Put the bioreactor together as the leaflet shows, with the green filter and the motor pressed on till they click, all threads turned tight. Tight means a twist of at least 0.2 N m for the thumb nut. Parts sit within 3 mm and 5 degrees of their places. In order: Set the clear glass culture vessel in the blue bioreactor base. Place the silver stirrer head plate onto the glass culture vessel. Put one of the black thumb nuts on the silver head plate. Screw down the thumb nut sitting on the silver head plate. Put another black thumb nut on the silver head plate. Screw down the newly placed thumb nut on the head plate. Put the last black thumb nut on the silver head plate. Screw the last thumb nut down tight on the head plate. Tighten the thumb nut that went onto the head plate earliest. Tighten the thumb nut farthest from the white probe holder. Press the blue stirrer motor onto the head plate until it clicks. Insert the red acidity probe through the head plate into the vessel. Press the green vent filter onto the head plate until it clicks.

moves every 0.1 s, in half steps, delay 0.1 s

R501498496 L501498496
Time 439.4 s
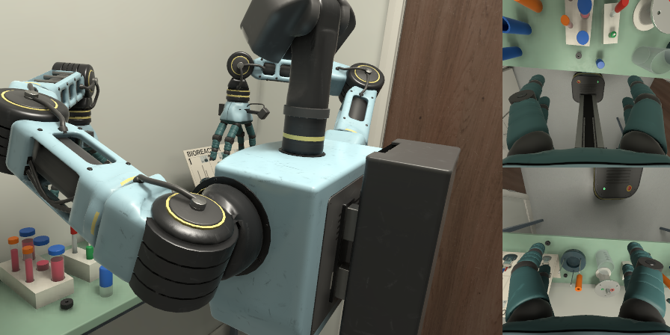C514 R494546493500600500448500414112t519434631i519566631m481566631r481434631e570498491 L413560445500600500552500586111t519566631i519434631m481434631r481566631e431519372

R501494496 L501494496
R501480496e498480500 L503480496e502484502
R503462496e498464500 L503462496e502466502
R503446496e496450499 L503446496e501452504
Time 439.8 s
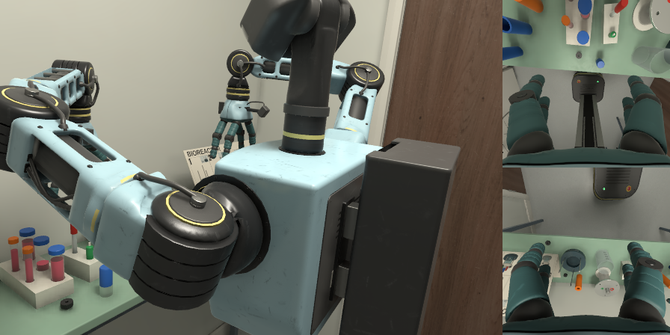C514 R494544493500600500448500414112t519434631i519566631m481566631r481434631e570497491 L413558445500600500552500586111t519566631i519434631m481434631r481566631e431518372

R503440496e496446499 L501440496e503448504
R500442498e496446499 L501442496e503448504
R500446498e496448499 L500448498e501450504
R500456498e498450502 L500456498e500454502
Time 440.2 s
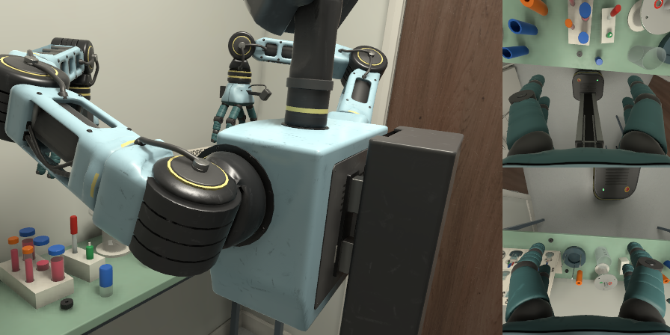C514 R494534493500600500448500414112t519434631i519566631m481566631r481434631e570488491 L413548445500600500552500586111t519566631i519434631m481434631r481566631e431508372

R501468496e497458504 L500470498e498462500
hold
hold
hold
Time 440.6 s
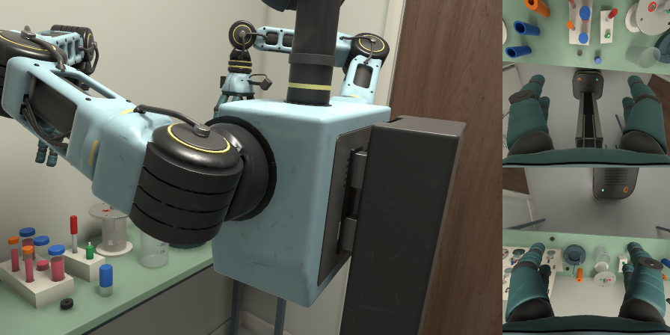C514 R494529493500600500448500414112t519434631i519566631m481566631r481434631e570481491 L413543446500600500552500586111t519566631i519434631m481434631r481566631e431501372

hold
L503496496
hold
B501498499
B503493495
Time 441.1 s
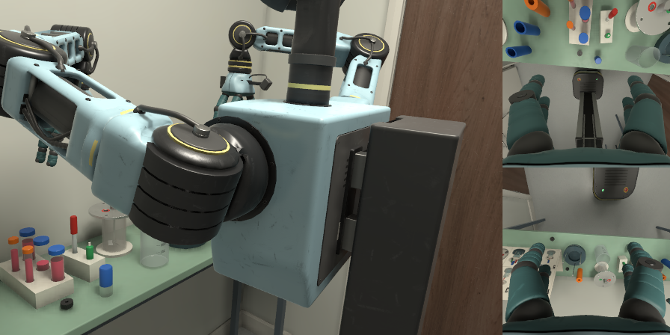C514 R494529493500600500448500414112t519434631i519566631m481566631r481434631e570481491 L413543446500600500552500586111t519566631i519434631m481434631r481566631e431501372

B507485489
B511477482
B514469476
B516461470
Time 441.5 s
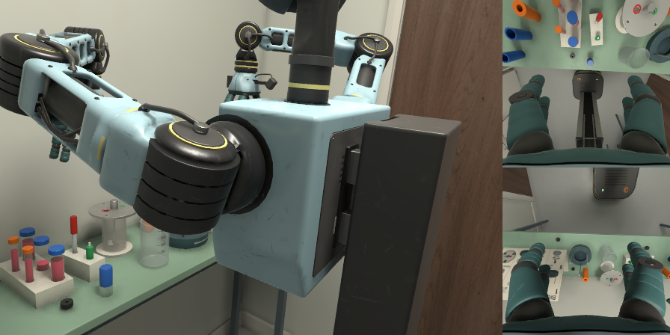C514 R499529502500600500445500417112t519434631i519566631m481566631r481434631e574481497 L417543458500600500555500583111t519566631i519434631m481434631r481566631e432501382

B519455466
B521450462
B523446459
B524443456
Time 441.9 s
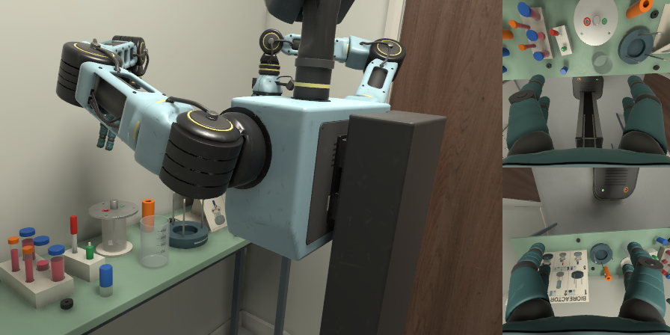C514 R516529528500600500436500423112t519434631i519566631m481566631r481434631e589481512 L429543493500600500564500577111t519566631i519434631m481434631r481566631e435501413

B525441455
B525440454
B525440455
B524442456
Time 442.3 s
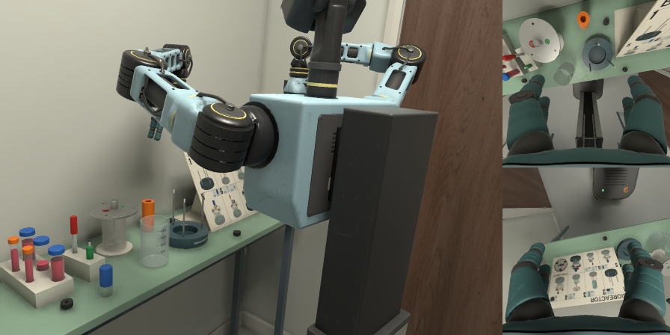C514 R541529557500600500426500433112t519434631i519566631m481566631r481434631e612481531 L451543534500600500574500567111t519566631i519434631m481434631r481566631e445501453

B523445458
B522449461
B520455465
B517461470
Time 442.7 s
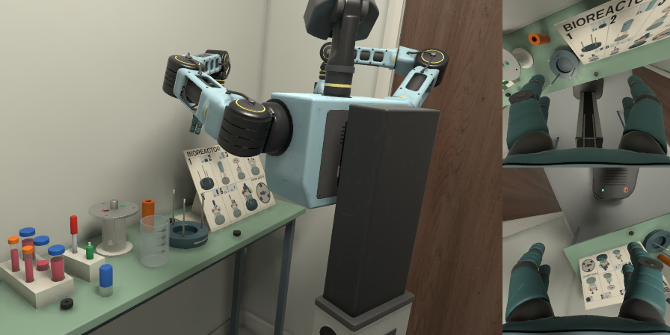C514 R568529580500600500418499442112t519434631i519566631m481566631r481434631e635481546 L475543569500600499582500558111t519566631i519434631m481434631r481566631e460501490

B514468475
B511475481
L497498492 B507483487
B504492494
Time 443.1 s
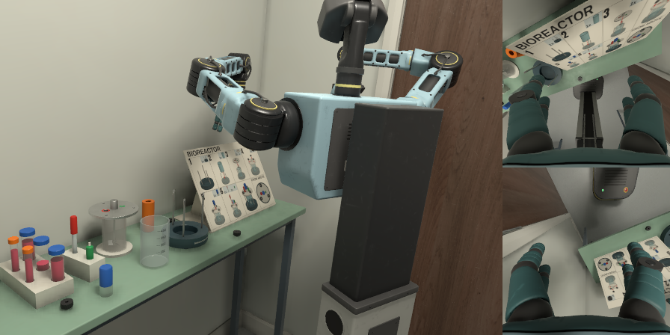C514 R584529591500600500414499448112t519434631i519566631m481566631r481434631e650481553 L491543587500600499586501552111t519566631i519434631m481434631r481566631e470501511

hold
hold
hold
hold
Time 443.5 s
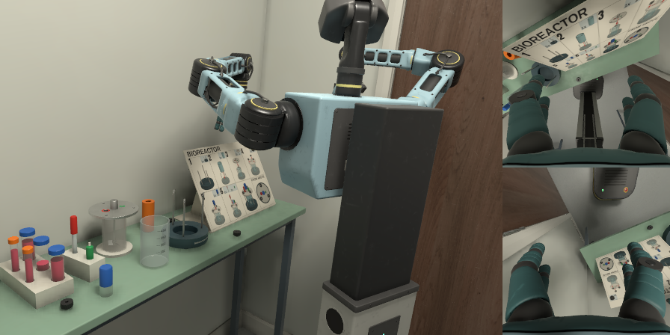C514 R584529591500600500414500449112t519434631i519566631m481566631r481434631e651480554 L491543587500600500586500551111t519566631i519434631m481434631r481566631e472501514

hold
hold
hold
hold
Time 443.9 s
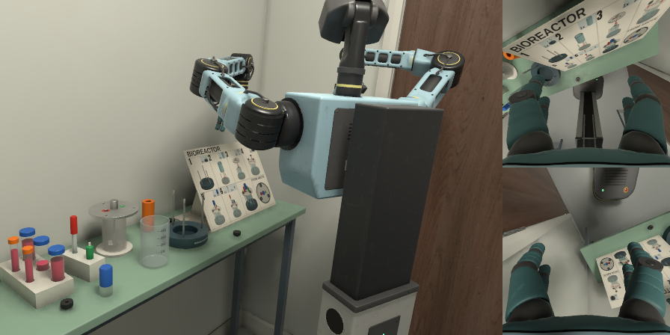C514 R585529592500600500414499449112t519434631i519566631m481566631r481434631e652481554 L492543588500600500586500551111t519566631i519434631m481434631r481566631e473501514

hold
hold
hold
L499500494t500499500i500501500m500501500r500499500
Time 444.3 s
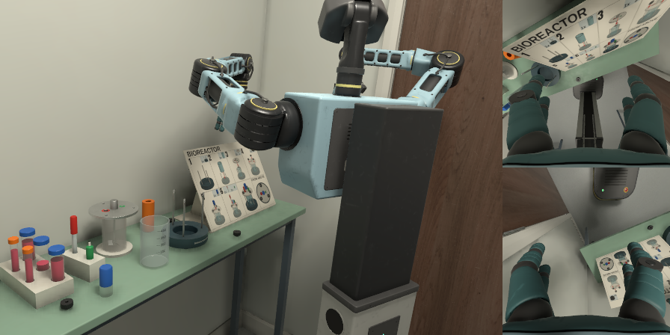C514 R585529592500600500414500449112t519434631i519566631m481566631r481434631e652481554 L491543588500600500586500551111t519566631i519434631m481434631r481566631e472501514

L492500483t500495500i500505500m500505500r500495500
L481500463t500495500r500495500
L464498437t500495500i500505500m500505500r500495500
L451500411500502500500t500495500i500505500m500505500r500495500
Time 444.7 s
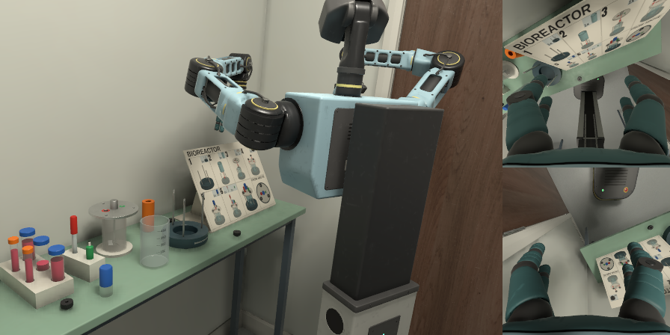C514 R585529592500600500414500449112t519434631i519566631m481566631r481434631e652481554 L490543584500600500586500551106t519561631i519438631m481438631r481562631e469501512

L438502389t500496501i500507502m500507502r500493502
L432506376500504500500t500481502i500529502m500529502r500471502
L429510369498506498500t500494501i500509502m500509502r500491502
L429514367498506498500t500484500i500524499m500524499r500476499
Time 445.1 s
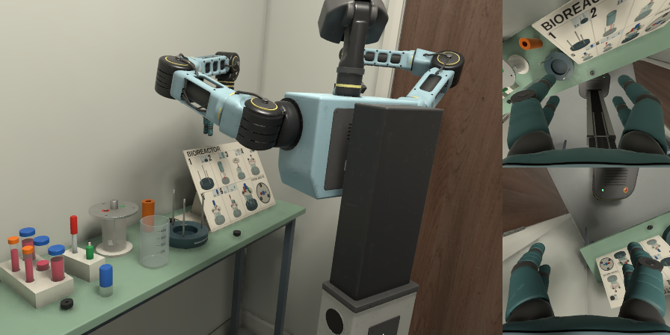C514 R585529592500600500414500449112t519434631i519566631m481566631r481434631e652481554 L479544565499600501587500550077t519548633i519455634m481455634r481545634e454501496

L429518367498506500500t500510498i500486497m500486497r500514497
L431522370498506500500
L432528374496506499500e469530371
L436532378496506499500
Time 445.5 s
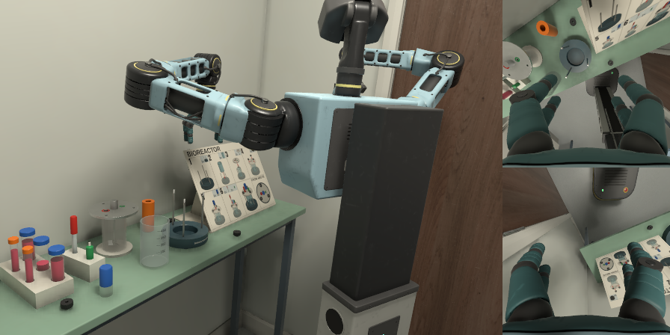C514 R585529592500600500414500449112t519434631i519566631m481566631r481434631e652481554 L466548541500600501589499546090t519555632i519448632m481448632r481552632e442507473

L440536387
L444542394498504500500
L449548402498504500500
L453552411498506500500
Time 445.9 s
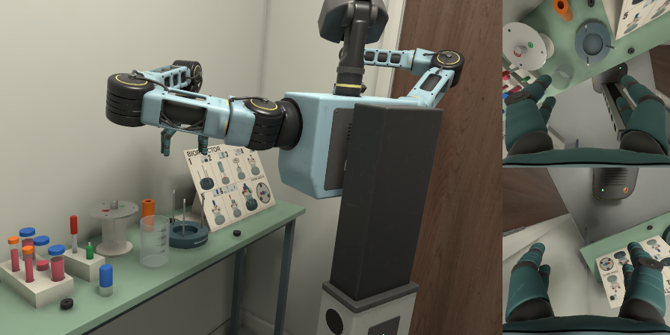C514 R585529592500600500414500449112t519434631i519566631m481566631r481434631e652481554 L455555521500600501590499544097t519557631i519444631m481444631r481556631e440513450

L458556420
L463560428498504502500
L468566439498504502500
L473572448
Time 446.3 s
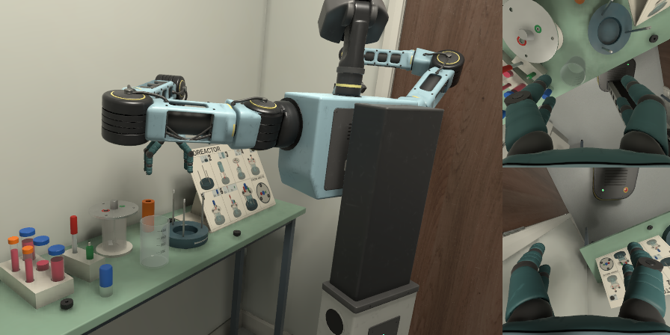C514 R585529592500600500414500449112t519434631i519566631m481566631r481434631e651481554 L448565507500600500591500541097t519557631i519444631m481444631r481557631e444520433

L478578457500502500500
L485582464500502500500
L489580474
L494572485
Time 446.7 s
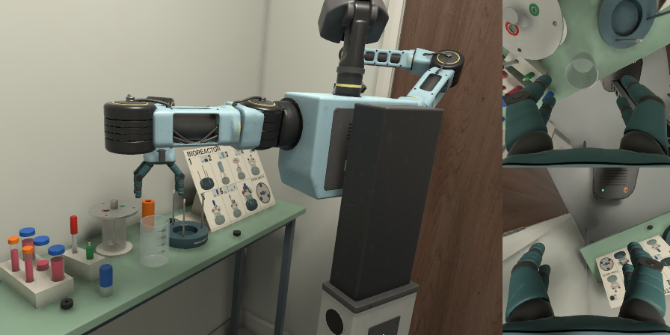C514 R585529592500600500414500449112t519434631i519566631m481566631r481434631e651481554 L444580500501600500592499539097t519557631i519444631m481444631r481557631e449523424

L497556492
L501540494
L501526496
L502516498
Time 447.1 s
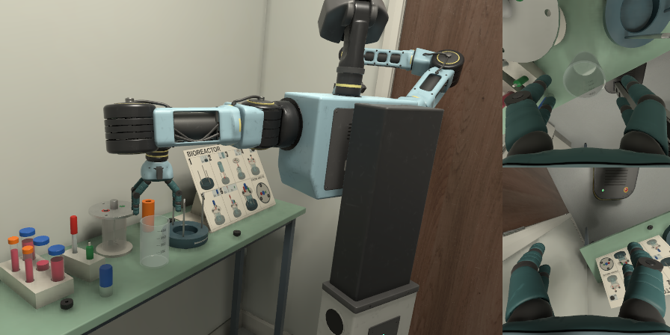C514 R585529592500600500414500449112t519434631i519566631m481566631r481434631e651481554 L443590498500600500592500539097t519557631i519443631m481444631r481557631e449524423

hold
hold
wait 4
L503498496
hold
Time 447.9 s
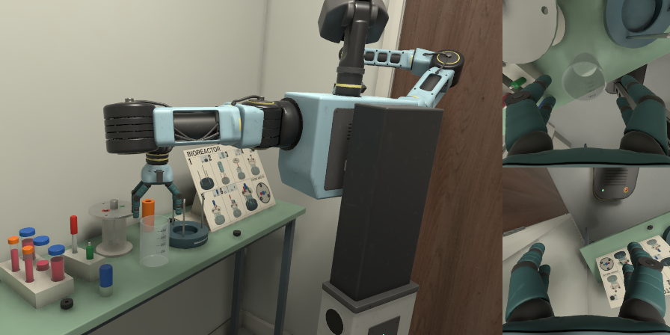C514 R585529592500600500414500449112t519434631i519566631m481566631r481434631e651481554 L443592498500600500592500539097t519557631i519443631m481444631r481557631e449524423

hold
hold
L501512496
L499526494
L497542494
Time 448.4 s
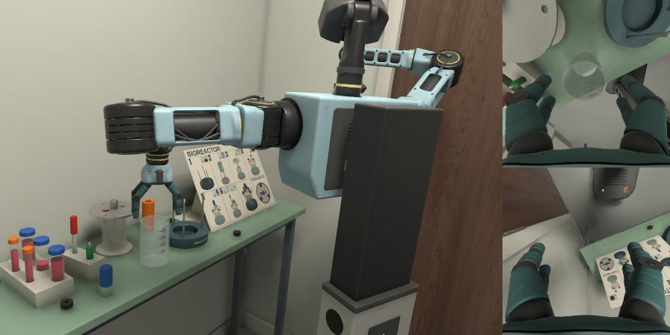C514 R585529592500600500414500449112t519434631i519566631m481566631r481434631e651481554 L443592498500600500592500539097t519557631i519443631m481444631r481557631e449524423

L499548496
L501544496
L502532498
L502520498
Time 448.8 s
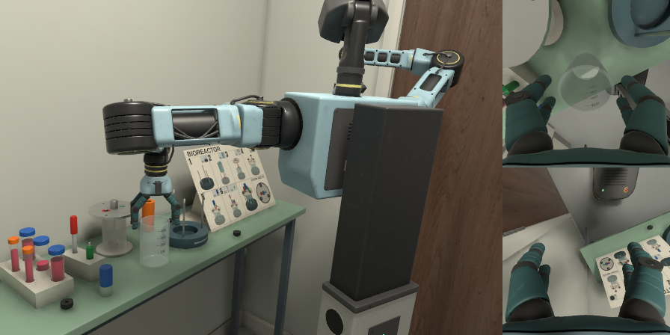C514 R585529592500600500414500449112t519434631i519566631m481566631r481434631e651481554 L442600497500600500592500539097t519557631i519443631m481444631r481557631e449524424

L502512498
hold
hold
hold
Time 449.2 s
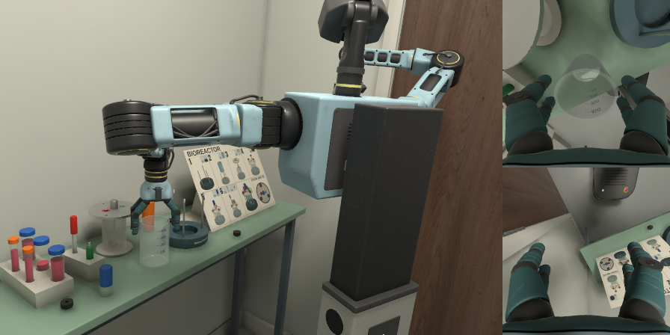C514 R585529592500600500414500449112t519434631i519566631m481566631r481434631e651481554 L443603497500600500592500539097t519557631i519443631m481444631r481557631e448524425

Lt500488500i500512500m500512500r500488500
hold
Lt500489500i500512500m500512500r500488500
Lt500489500i500512500m500512500r500488500
Lt500495500i500507500m500507500r500493500
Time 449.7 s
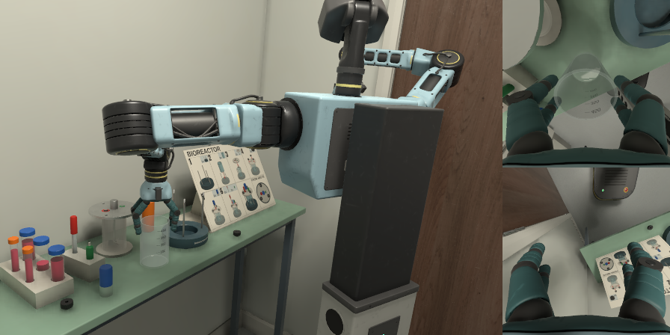C514 R585529592500600500414500449112t519434631i519566631m481566631r481434631e651481554 L443603497500600500592500539074t519545631i519454631m481454631r481546631e448524425

Lt500482498i500528496m500527496r500473496
Lt500467492i500550484m500548484r500452484
Lt500458486i500561471m500559472r500442472
hold
Lr500444473
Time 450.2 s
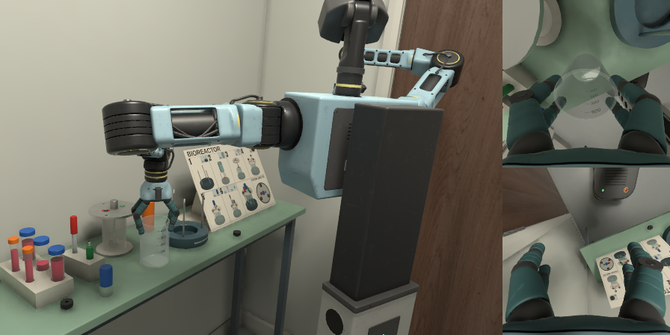C514 R585529592500600500414500449112t519434631i519566631m481566631r481434631e651481554 L443603497500600500592500539065t520540631i519458631m481461631r481538631e448524425

Lt499462488i500559474m500556474r500445475
Li500557475m500554475r500447476
Lt498464489i500556476m500553476r500448477
Lt498464490i500556477m500553477r500449478
L500490498t498465490i500555478m500552478r500449479
L500476498r500450479
L502452500i500556477r500449479e510502489
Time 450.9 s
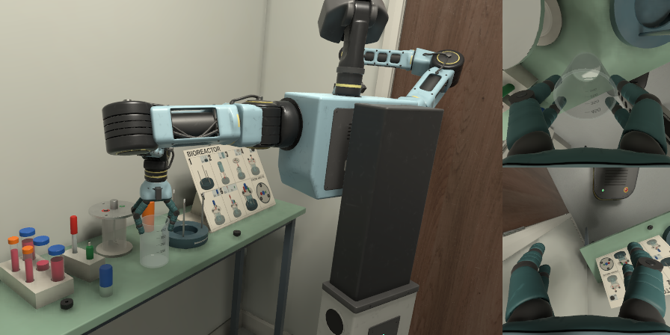C514 R585529592500600500414500449112t519434631i519566631m481566631r481434631e651481554 L442602497500600500592500539065t520539630i519458631m481461631r481538631e448524424

L504428503e510504487
L505404507500502500500
L507390511
L510386519
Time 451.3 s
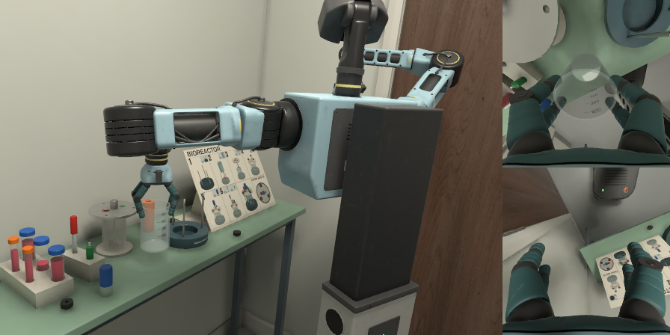C514 R585529592500600500414500449112t519434631i519566631m481566631r481434631e651481554 L443589498500600500592500539065t519539630i519458631m481461631r481538631e450525422

L513390526500502500500
L516398534
L518408543500504500500
L523418552
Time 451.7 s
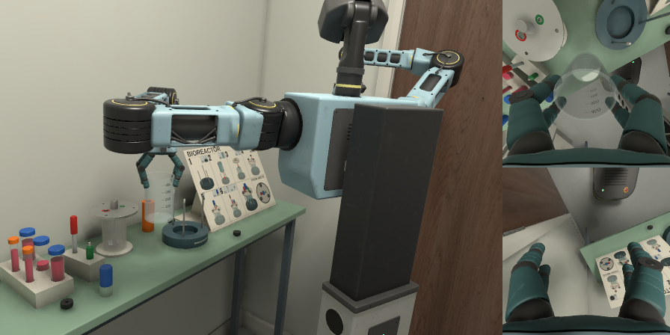C514 R584529592500600500414500449112t519434631i519566631m481566631r481434631e651481554 L445570503500600501593500538065t519539630i519458631m481461631r481538631e448523425

L526430560
L529442568500502500500
L530452575e478464586
L534464581500502500500t499464490i501556476m501553477r501449478
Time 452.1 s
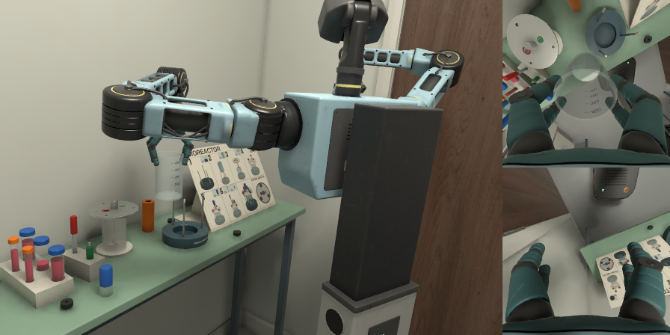C514 R585529592500600500414500449112t519434631i519566631m481566631r481434631e651481554 L449558515500600500593500536065t519539630i519458631m481461631r481538631e442518438

L535474585
L533488583
L530500575502502500500
L523514558
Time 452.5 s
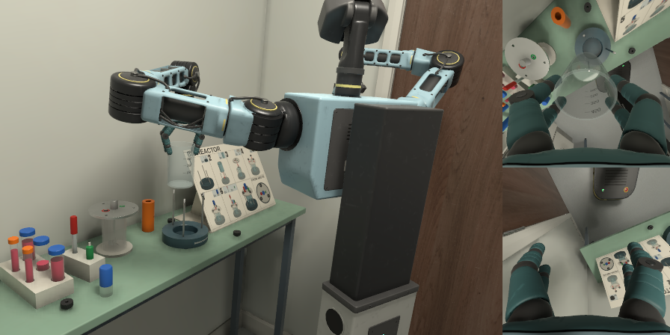C514 R585529592500600500414500449112t519434631i519566631m481566631r481434631e651481554 L454554530500600499593500536065t520539630i519458631m481461631r481538631e440512454

L517526539i501556477m501553478r501449479
L511532522
L507528509i501556477m501552478r501449479
L504526503i501556476m501552477r501449478
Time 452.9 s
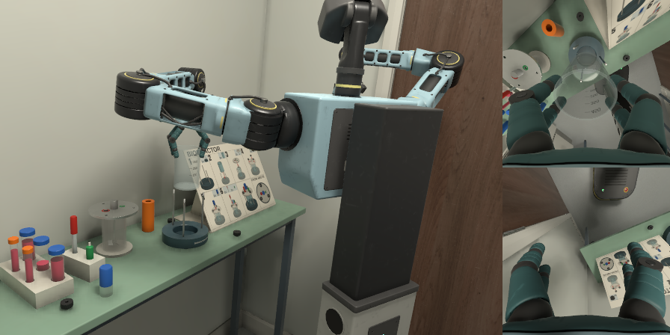C514 R585529592500600500414500449112t519434631i519566631m481566631r481434631e652481554 L457559538500600500594500535065t520539630i519458631m481461631r481538631e440512463

L502524500i501556476m501553477r501449478
L500534498i501556477m501552478r501449479
L500552498i501556477m501552478r501449479
L500576498i501556477m501552478r501449479
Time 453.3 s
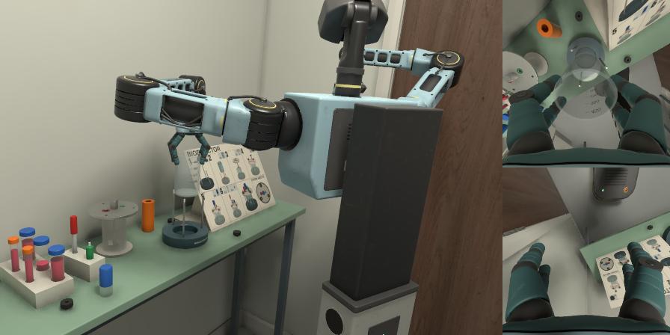C514 R585529592500600500414500449112t519434631i519566631m481566631r481434631e652481554 L457565538500600500594500535065t520539630i519458631m481461631r481538631e440514464

L500598498i501556477m501552478r501449479e498524502
L500602498i501556476m501552477r501449478
L503590496i501556476m501552477r502449478
L503568496i502556477m502552478r502449479
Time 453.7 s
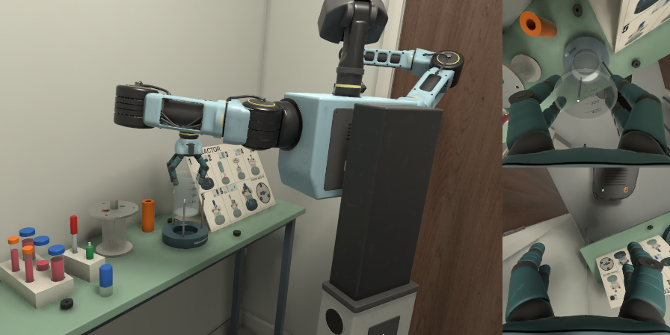C514 R585529592500600500414500449112t519434631i519566631m481566631r481434631e652481554 L457582538500600500594500535065t520539630i519458631m481461631r481538631e439518464

L503544496i502556477m502552478r502449479
L500528498i502556477m502552478r502449479
L500516498i502556477m502552478r502449479
L500508498i502556477m502552478r502449479
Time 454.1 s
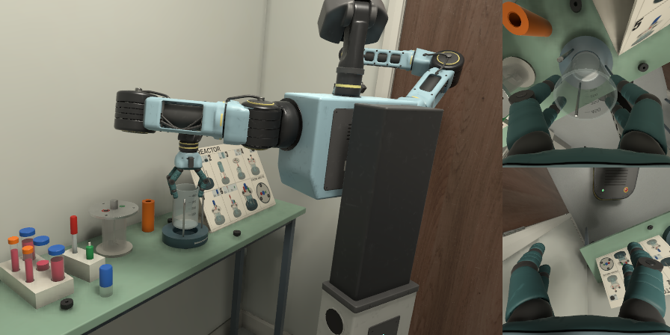C514 R585529592500600500414500449112t519434631i519566631m481566631r481434631e652481554 L457591538500600500594500535065t520539630i519458631m481461631r481538631e439521465

Li502556476m502552477r502449478
Li502556476m502552477r502449478
Li502556477m502552478r502449479
Li502556477m502552478r502449479
Li502556477m502552478r502449479
L502498498i502556477m502552478r502449479
L504500497i502556477m502552478r502449479
L505504495i502556476m502552477r502449478
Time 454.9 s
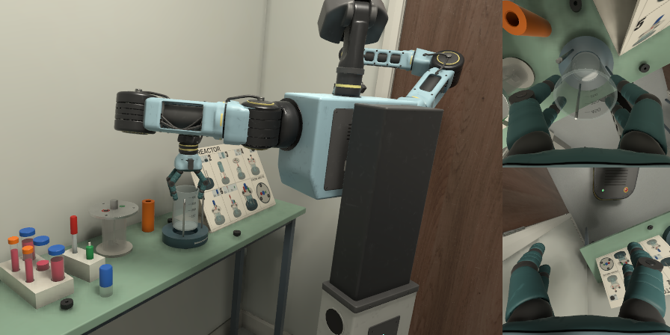C514 R585529592500600500414500449112t519434631i519566631m481566631r481434631e652481554 L457592538500600500594500535065t520539630i519458631m481461631r481538631e439522465

L503508494i502556476m502552477r502449478
L501510496i502556477m502552478r502449479
L500510498i502556477m502552478r502449479
L502508498i502556477m502552478r502449479
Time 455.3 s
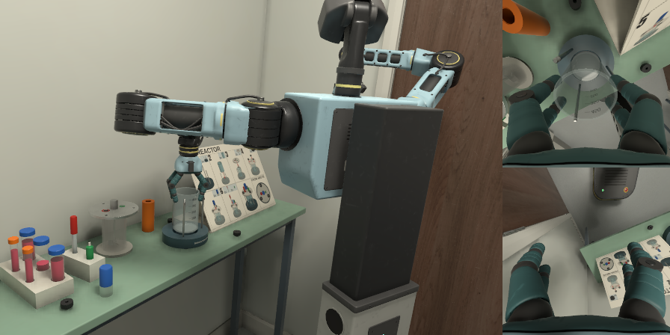C514 R585529592500600500414500449112t519434631i519566631m481566631r481434631e652481554 L458594538500600500594500535065t520539630i519458631m481461631r481538631e439522465

L502508498i502556477m502552478r502449479
L502510498i502556476m502552477r502449478
L500510498i502556476m502552477r502449478
L500510498i502556477m502552478r502449479
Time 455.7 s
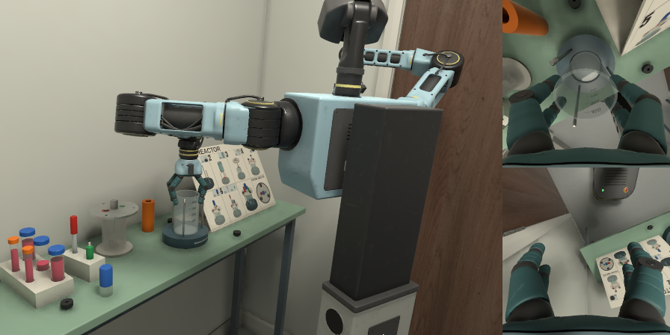C514 R585529592500600500414500449112t519434631i519566631m481566631r481434631e652481554 L458596538500600500594500535065t520539630i519458631m481461631r481538631e439523465

L500508498i502556477m502552478r502449479
L502508498i502556477m503552478r503449479
L502510498i503556477m503552478r503449479
L502510498i503556476m503552477r503449478
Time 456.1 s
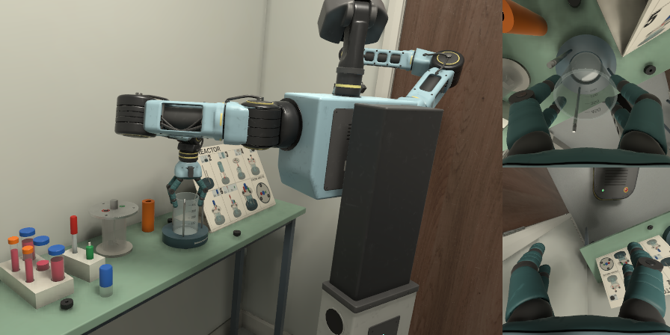C514 R585529592500600500414500449112t519434631i519566631m481566631r481434631e652481554 L458598538500600500594500535065t520539630i519458631m481461631r481538631e439524465

L500510498i503556476m503552477r503449478
L500508498502500500500i503556476m503552477r503449478
L500508498i503556477m503552478r503449479
L502508498i503556477m503552478r503449479
